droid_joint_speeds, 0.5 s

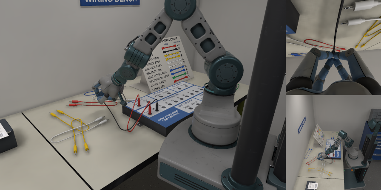R joints 74 -104 30 121 26 -12 -6, 601 -40 901, 75 -7 -66, 58 56 59, 6, tips 0 -15 155, 13 0 154, 0 10 153, -9 0 153. Torso joints 581. Base. Camera -93 601 1317, 53 -75 -41, -82 -58 0

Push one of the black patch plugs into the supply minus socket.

[0.38, 0.43, -0.50, 0.08, -1.08, 0.45, 0.23, 1.00, 0.000, 0.027, -0.019, -0.034, 0.000, -0.030, 0.000, -0.033, -0.029, 0.034, 0.000, -0.029, 0.000, 0.000, 0.000, 0.000]
